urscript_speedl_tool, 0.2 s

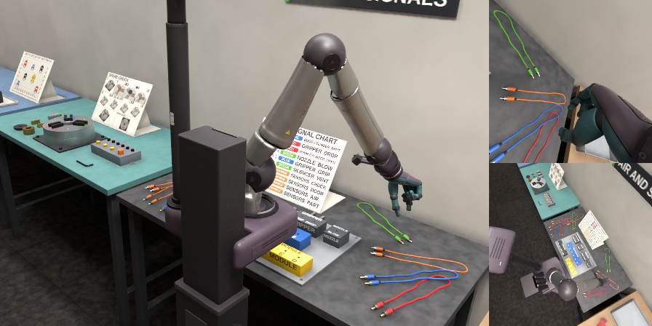R 495 696 1271, 17 96 -22, 78 0 62, 24, tips 15 19 125, 15 72 126, 6 44 74, -10 40 66, -22 39 60. Base. Camera 1726, 1 40 92, 100 -2 0

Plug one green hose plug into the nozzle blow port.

speedl(in_tool([0.134, 0.179, 0.031, 0.11, -0.45, 0.23]), a=5)
rq_move(210)
set_thumb([0.000, 0.009, 0.000])
set_index([0.000, 0.004, 0.000])
set_middle([0.000, 0.000, 0.000])
set_ring([0.000, 0.000, 0.000])
set_little([0.000, 0.000, 0.000])
set_base([0.000, 0.000, 0.00])
